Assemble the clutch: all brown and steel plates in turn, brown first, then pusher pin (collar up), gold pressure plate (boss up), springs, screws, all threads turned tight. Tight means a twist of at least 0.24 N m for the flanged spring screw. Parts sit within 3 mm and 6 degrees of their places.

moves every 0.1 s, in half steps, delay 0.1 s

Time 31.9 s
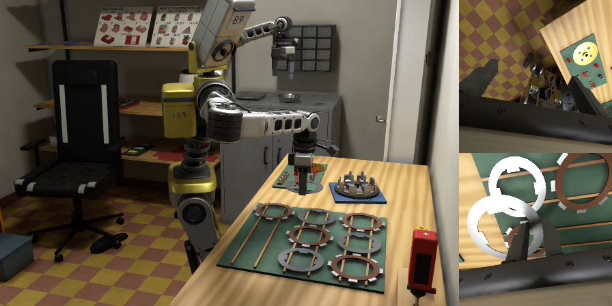C517 R556632578499600500479500402022e498568532 L555573754500600500547500412110e492539782

R586500572501492498500
R586500572501494498500
R587500573500494500500
R587500573500492500500e599530564
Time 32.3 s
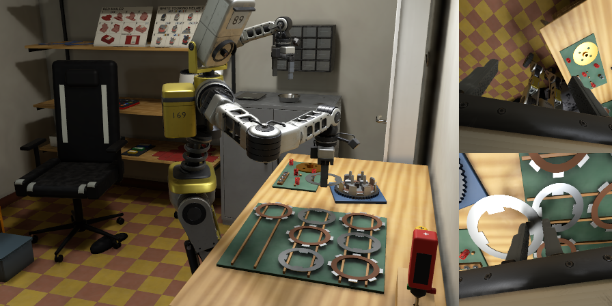C517 R574632593499600500483500401022e522582539 L555573754500600500547500412110e492539782

R586502572499492497500
R587502570499492497500
R585504569501492498500
R581508567501494498500
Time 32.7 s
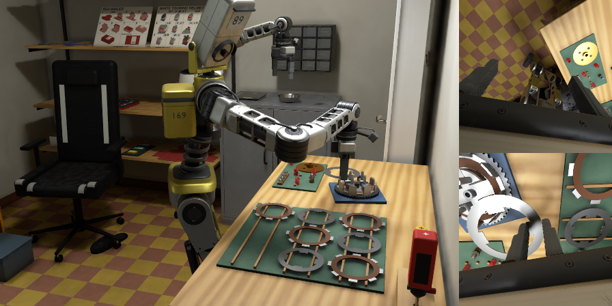C517 R593632608499600499489499401022e542588554 L555573754500600500547500412110e492539781

R575510562501494498500
R558512547
R539514532501496498500
R519510515
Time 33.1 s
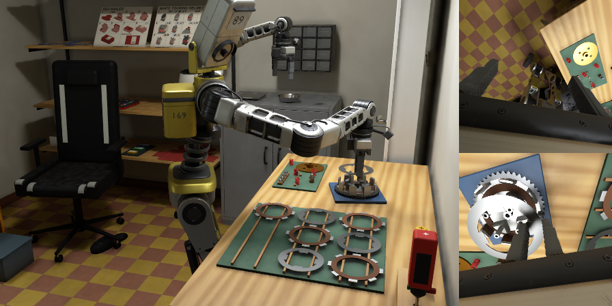C517 R607635620500600500492500400022e554589570 L555573754500600500547500412110e492539781

hold
hold
hold
R501518498
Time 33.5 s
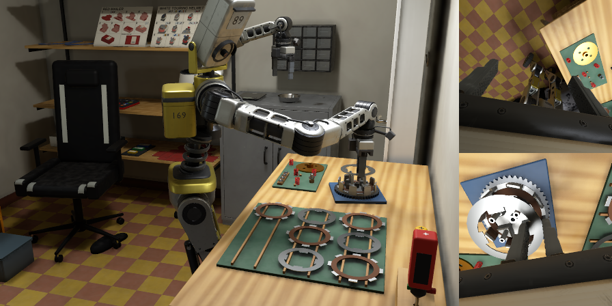C517 R608635621500600500493500400022e556589573 L555573754500600500547500412110e492539781

R501534498
R498544499
R500544500
R500540500
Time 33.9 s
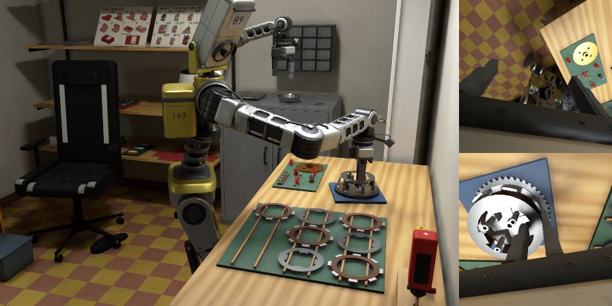C517 R608642621500600500493500400022e555591573 L555573754500600500547500412110e492539781

R500534500
R500528500
R500524500
R500514500
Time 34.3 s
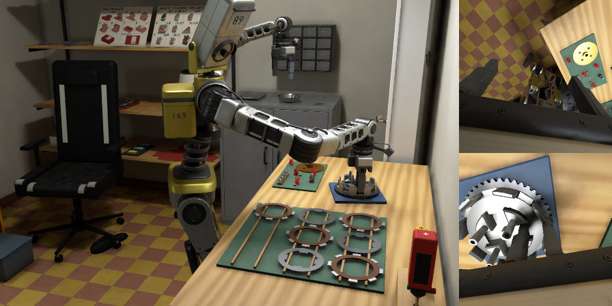C517 R609650621500600500493500400022e554595573 L555573754500600500547500412110e492539781

hold
hold
hold
R500504500500500500510
R500504500500500500507
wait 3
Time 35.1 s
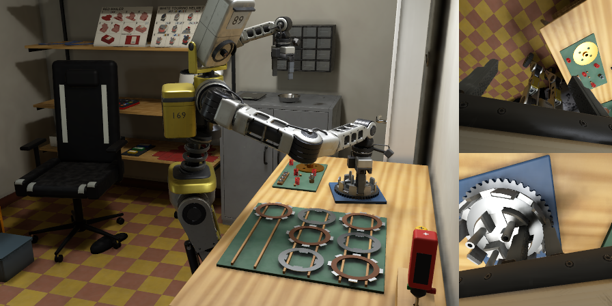C517 R609650621500600500493500400022e554595574 L555573754500600500547500412110e492539781

hold
R498494499
R498476499
R500446500
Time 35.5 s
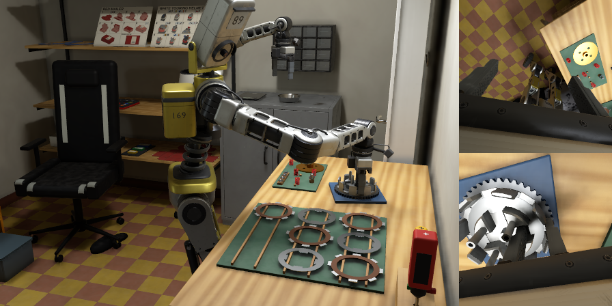C517 R608650621500600500493500400029e554595574 L555573754500600500547500412110e492539781

R500416500
R492420477500506500500
R477448439500516500500
R466476407499522502500
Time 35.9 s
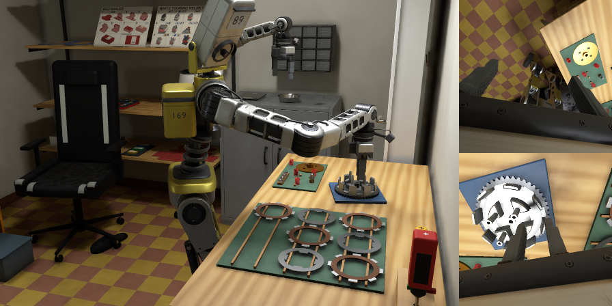C517 R608636619501600500492500400029e555589571 L555573754500600500547500412110e492539781

R461490395502526501500
R461496395502526501500
R461496395500526500500
R461498395499526502500
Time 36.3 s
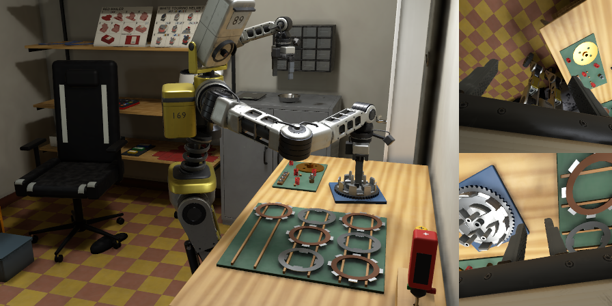C517 R600632598500600500474500403029e543587555 L555573754500600500547500412110e492539781

R461498395499526502500
R461500395500526500500
R461500395500526500500
R463500396500524500500
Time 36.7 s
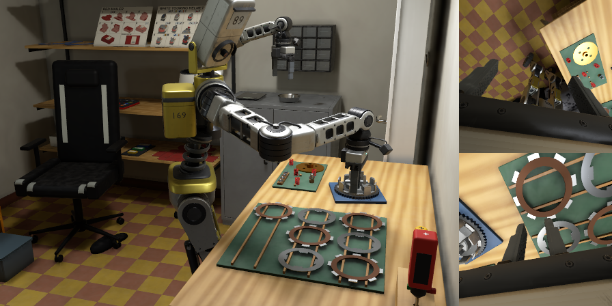C517 R592632576500600500456500410029e528583542 L555573754500600500547500412110e492539781

R463500396500524500500
R461500395499526502500
R461502395499526502500
R461504395500526500500
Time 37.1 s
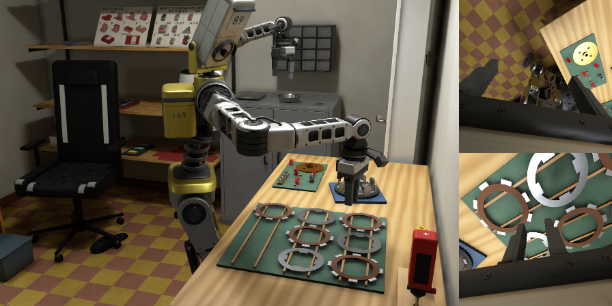C517 R584632553500600500440500420029e514577535 L555573754500600500547500412110e492539781

R461506395500526500500
R461508395500526500500
R461512395500526500500
R463516396498526499500
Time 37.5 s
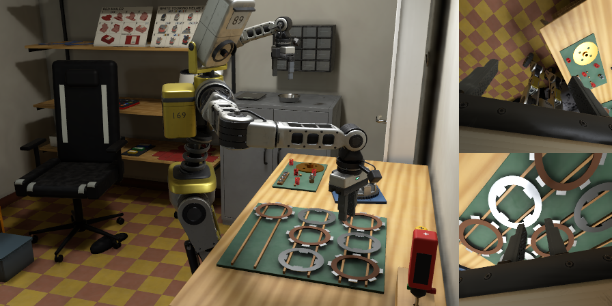C517 R575633531500600500426500433029e504572533 L555573754500600500547500412110e492539781

R462522398497524501500
R463532403499524502500
R467544412500522500500
R476550433498516499500
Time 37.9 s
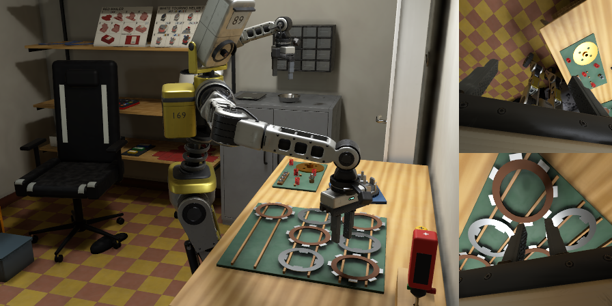C517 R567638509500600500415500448029e501570532 L555573754500600500547500412110e492539781

R487548463498508499500
R496534486
hold
hold
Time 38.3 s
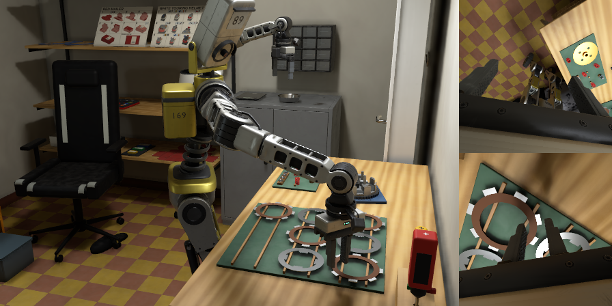C517 R564647499500600500411500455029e503572533 L555573754500600500547500412110e492539781

hold
hold
R501514503
R502526504
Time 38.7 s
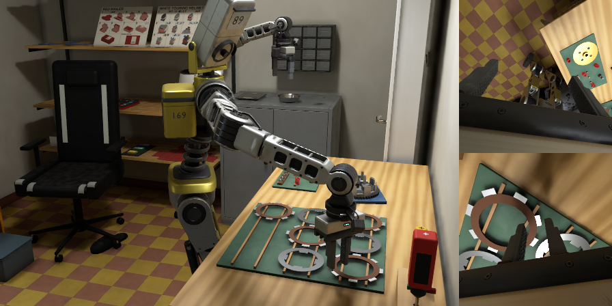C517 R564647499500600500411500454029e503572533 L555573754500600500547500412110e492539781

R502530504
R500526500
R498516499
hold
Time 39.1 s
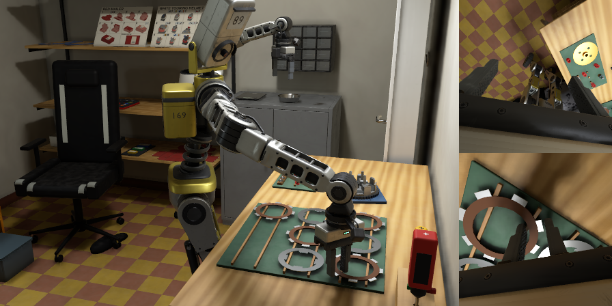C517 R564653500500600500411500454029e505574533 L555573754500600500547500412110e492539781

hold
R500502500500502500481
hold
R500502500
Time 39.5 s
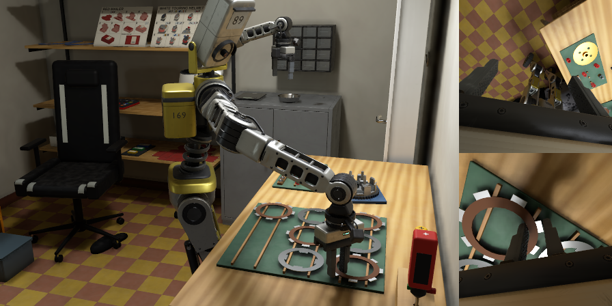C517 R564653500501600500411500455020e505574533 L555573754500600500547500412110e492539781

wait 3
R500484500
R501464505501498503500
R509440524500494500500
R519430548500488500500
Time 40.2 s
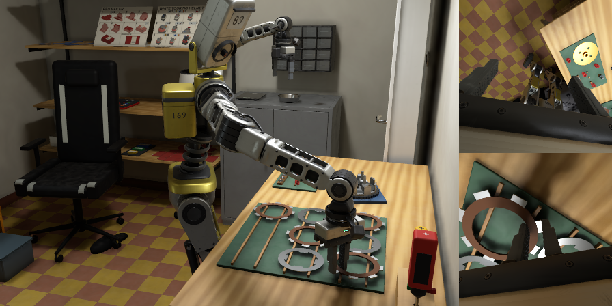C517 R564650500500600500411500455020e504573533 L555573754500600500547500412110e492539781

R526436572500482500500
R533452588502478501500
R537468597502476501500
R539476601500474500500
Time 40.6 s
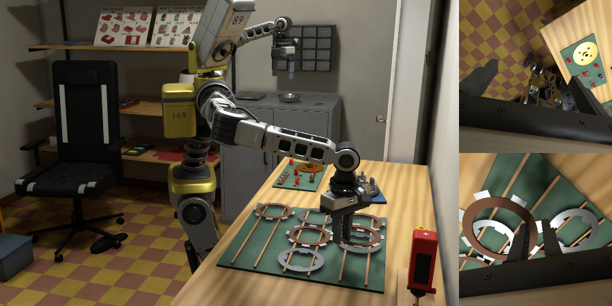C517 R569637514500600500417500444020e501570532 L555573754500600500547500412110e492539781

R540482603500474500500
R540488603502474501500
R539492605503474499500
R537496604501474498500
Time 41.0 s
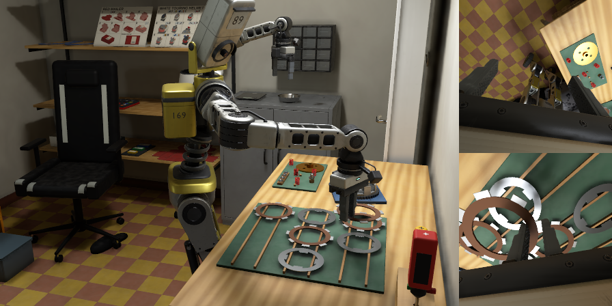C517 R578633536499600499429499430020e506574533 L555573754500600500547500412110e492539781

R538496602500474500500e551526515
R540498603500474500500e563522522
R540500603500474500500e565526528
R537502604502474501500e566528533
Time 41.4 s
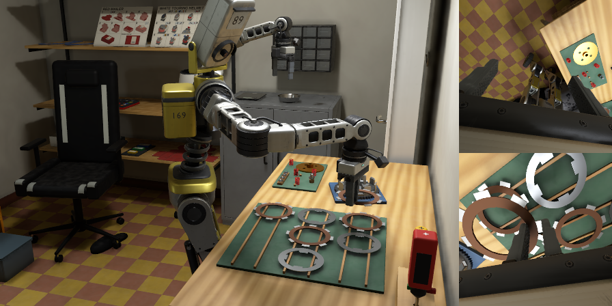C517 R585632555500600500442500419020e517579537 L555573754500600500547500412110e492539781

R537502604502474501500
R540500603501474498500
R540502603501476498500
R538502602500476500500
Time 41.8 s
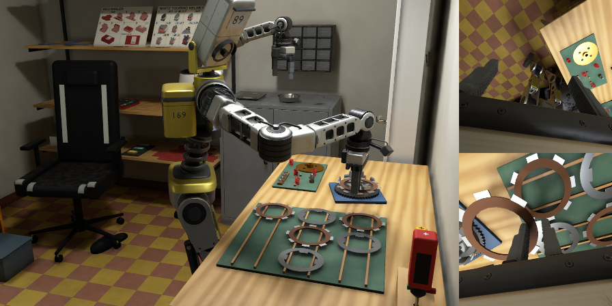C517 R594632580500600500461500408020e532585545 L555573754500600500547500412110e492539782

R538502602500474500500
R538504602501474498500
R537506600501474498500
R535508592500476500500
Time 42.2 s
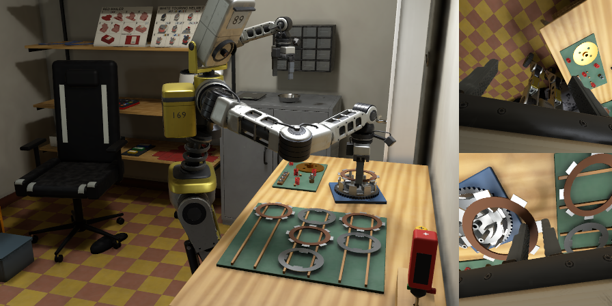C517 R602633602500600500479500402020e546588559 L555573754500600500547500412110e492539782

R527512570500482500500
R517514547501490498500
R509508521501496498500
hold
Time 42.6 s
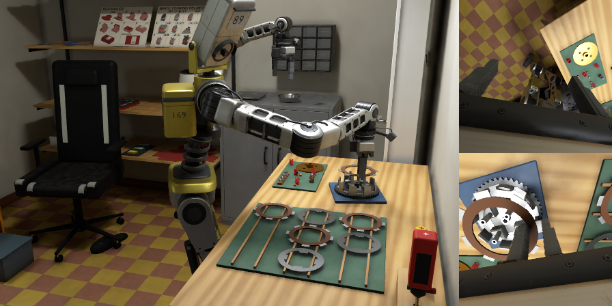C517 R608635618500600500492500400020e554590571 L555573754500600500547500412110e492539782

hold
R498514499
R498530499
R500542500
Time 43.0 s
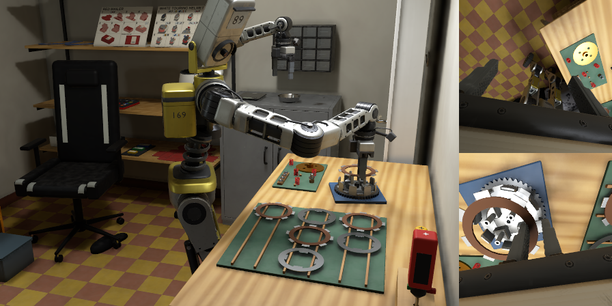C517 R608637619500600500493500400020e555590572 L555573754500600500547500412110e492539782

R500542500
R500538500
R500532500
R500528500
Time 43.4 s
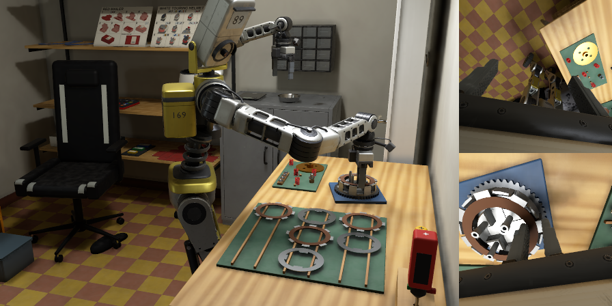C517 R608645619500600500493500400020e554593572 L555573754500600500547500412110e492539782

R500522500
R500512500
R500504500
hold
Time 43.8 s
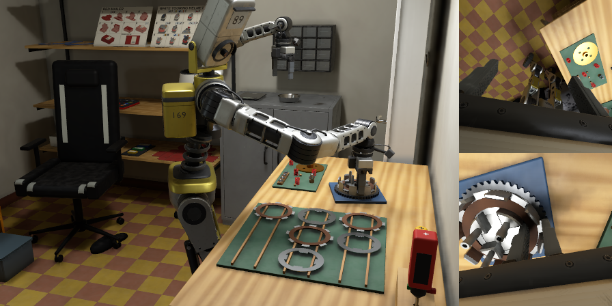C517 R608650619500600500493500400020e553595572 L555573754500600500547500412110e492539782

hold
R500500500500500500510
R500500500500500500509
hold
hold
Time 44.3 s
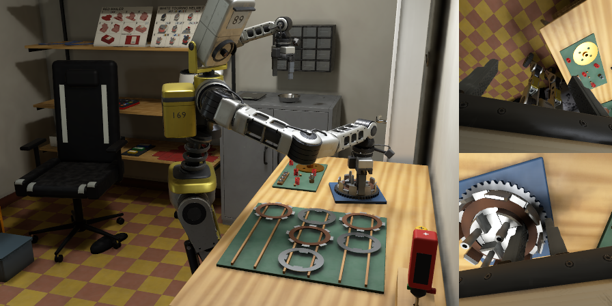C517 R608650619500600500493500400029e553595572 L555573754500600500547500412110e492539782

R500492500
R500478500
R500454500
R500430500
R482428487500502500500
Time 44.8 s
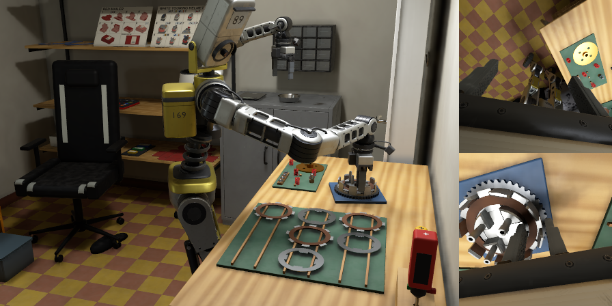C517 R608645619500600500493500400029e554593572 L555573754500600500547500412110e492539782

R451450465499508502500
R427474447499512502500
R418488442500514500500
R415496442502516501500
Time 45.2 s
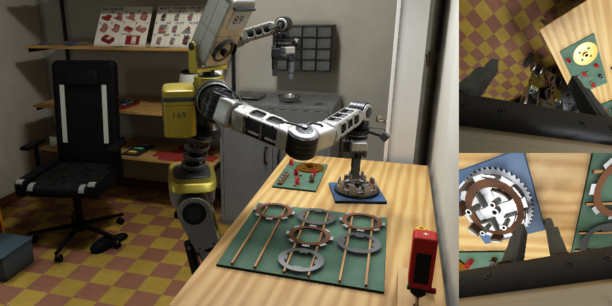C517 R600634612500600500488500401029e549589562 L555573754500600500547500412110e492539782

R415502442501516503500
R418510442499514502500
R419520444499514502500
R428536449502514501500
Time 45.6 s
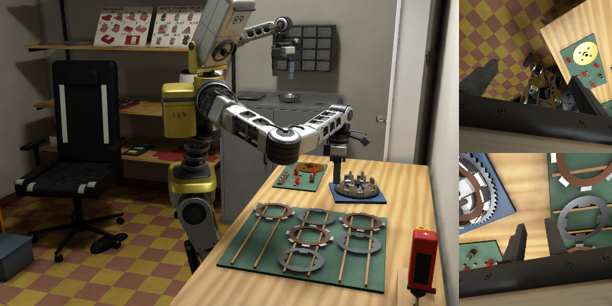C517 R582634600500600500477500403029e534587547 L555573754500600500547500412110e492539782

R442552460502510501500
R462556474499506502500
R482548487499504502500
R496532495500502500500
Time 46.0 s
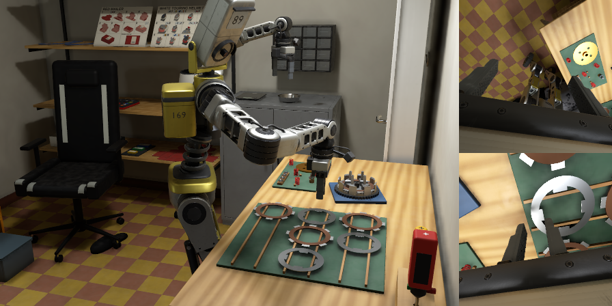C517 R569643591500600500470500405029e521584539 L555573754500600500547500412110e492539782

R499516497
R500504500
hold
hold
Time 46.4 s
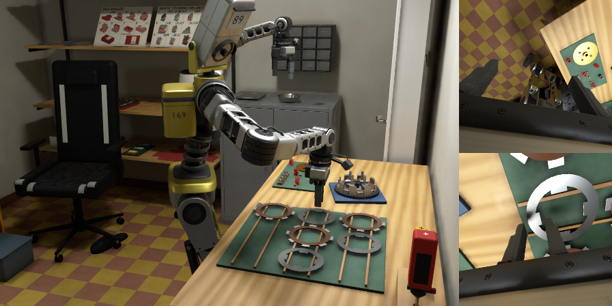C517 R569648591500600500469500405029e520585539 L555573754500600500547500412110e492539782

R502512501
R502524501
R502528501
R502524501
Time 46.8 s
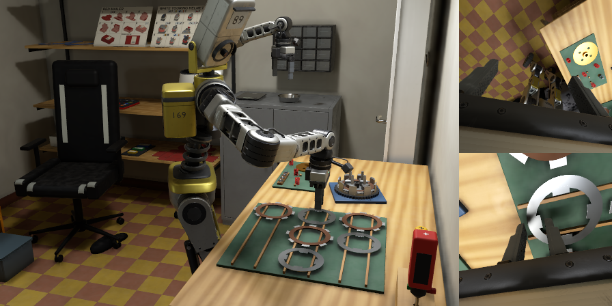C517 R569651591500600500469500405029e520586539 L555573754500600500547500412110e492539782

R500516500
hold
hold
R500500500500500500481
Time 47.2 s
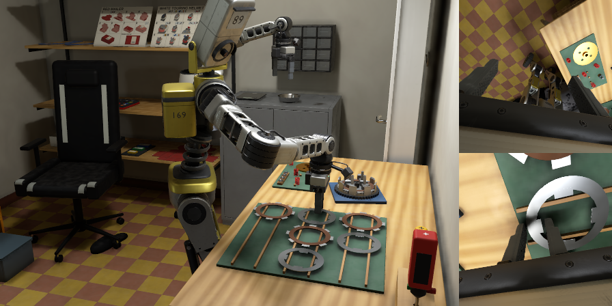C517 R569654591500600500469500405029e520587539 L555573754500600500547500412110e492539782

hold
hold
hold
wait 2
R501484503
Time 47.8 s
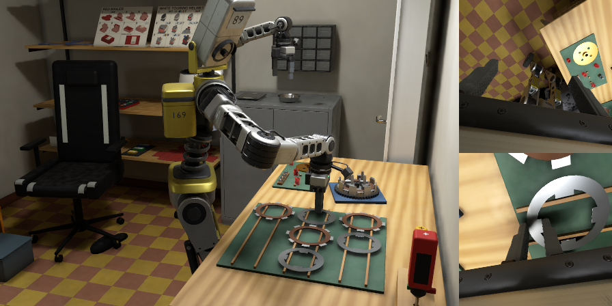C517 R569654591500600500469500405022e520587539 L555573754500600500547500412110e492539782

R502466504
R508444509500498500500
R516428521500496500500
R530430540500494500500
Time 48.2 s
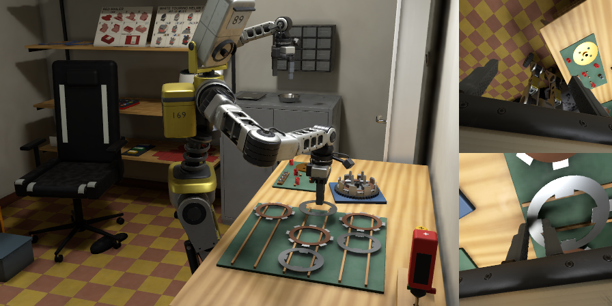C517 R570645592500600500470500405022e521586539 L555573754500600500547500412110e492539782

R543440557500492500500
R554458570499490502500
R559472575500490500500
R561484579500490500500
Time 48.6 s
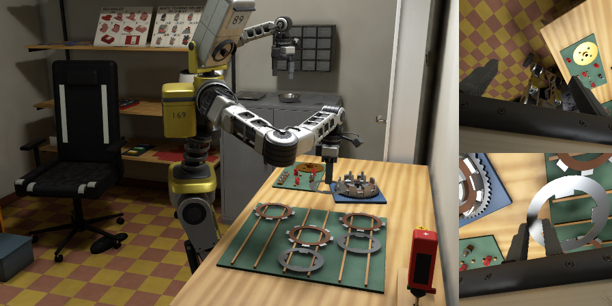C517 R580634605499600500476500403022e534588547 L555573754500600500547500412110e492539782

R561492579500490500500
R561498579498490499500
R561500579499490497500
R561502579501490498500
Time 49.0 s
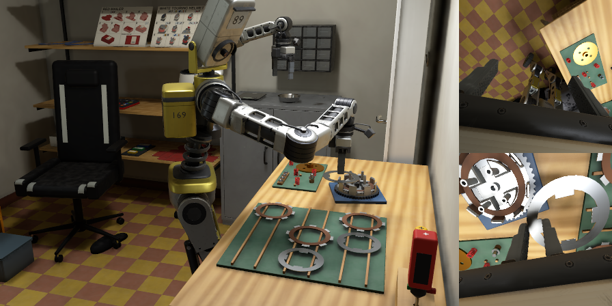C517 R593632622499600499483499401022e549591564 L555573754500600500547500412110e492539782

R561504579501490498500
R559506575501490498500
R554508567501490498500
R538514550
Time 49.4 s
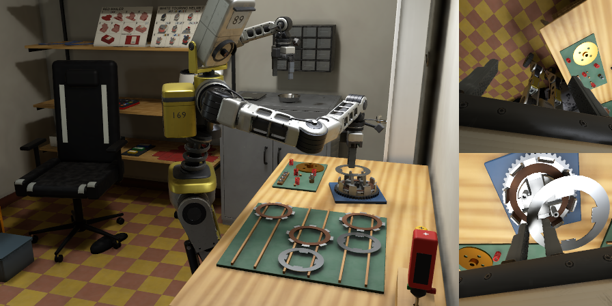C517 R605633638499600500490500400022e559590582 L555573754500600500547500412110e492539782

R524516530499496497500
R512512511
hold
R500500500
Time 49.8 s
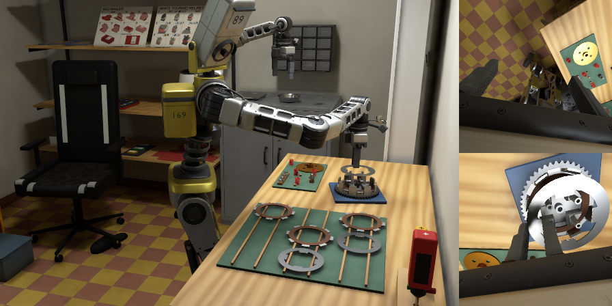C517 R610636644500600500493500400022e562590591 L555573754500600500547500412110e492539782

hold
R500502500
R500514500
R500528500
R500538500
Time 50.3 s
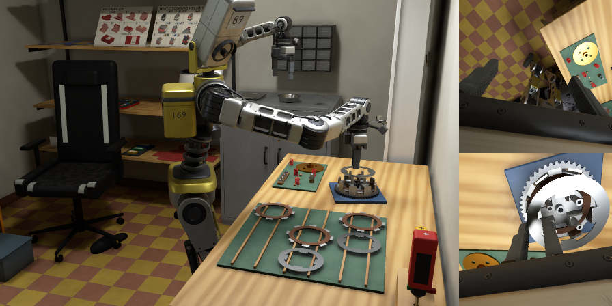C517 R610638644500600500493500400022e562590591 L555573754500600500547500412110e492539782

R500540500
R500536500
R498532499
R500526500
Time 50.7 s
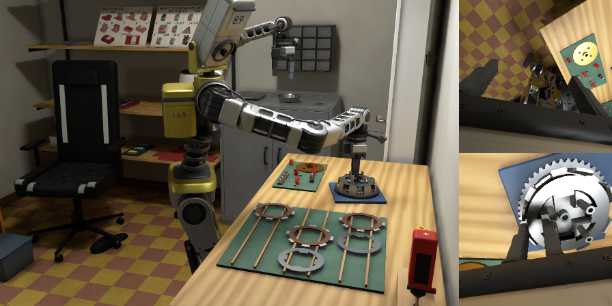C517 R610646644500600500493500400022e561593592 L555573754500600500547500412110e492539782

R500520500
R500510500
hold
hold
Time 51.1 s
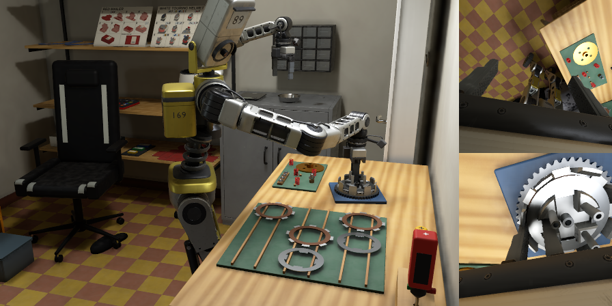C517 R610649644500600500493500400022e560595592 L555573754500600500547500412110e492539782

R500502500502500501510
R500502500502500501507
hold
hold
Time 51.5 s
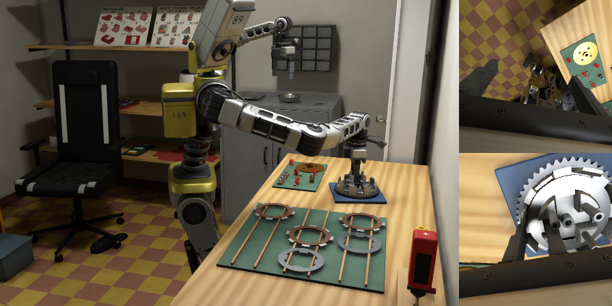C517 R610649644500600501493501400029e560595592 L555573754500600500547500412110e492539782

R500492500
R500476500
R500450500
R500424500
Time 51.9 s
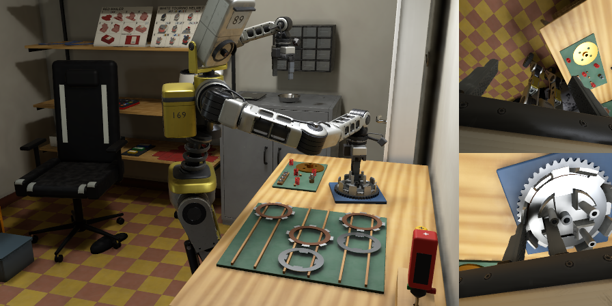C517 R610646644500600501493501400029e561594591 L555573754500600500547500412110e492539782

R499424478499502502500
R493446440499506502500
R487472410500510500500
R485488397500512500500
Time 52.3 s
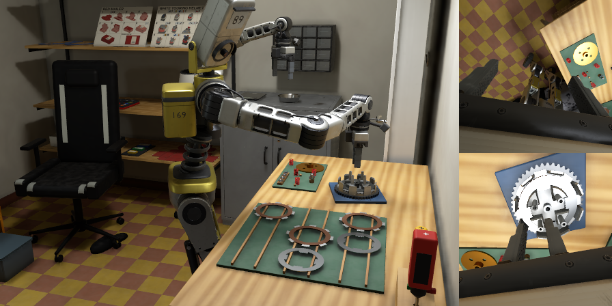C517 R609632636500600500490500400029e561588586 L555573754500600500547500412110e492539782

R484496394500512500500
R484500394500512500500
R484502394499512502500
R486504395499512502500
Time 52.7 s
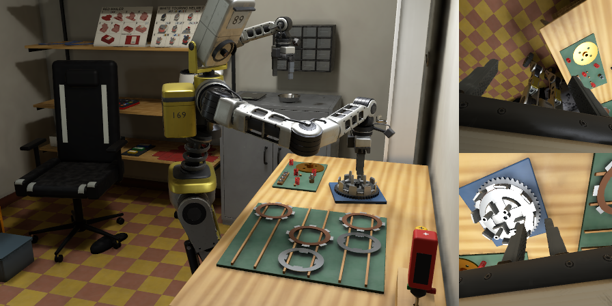C517 R606631614500600500481500402029e553588568 L555573754500600500547500412110e492539782

R485512397500512500500
R486524400500512500500
R487538410500512500500
R490556425500510500500
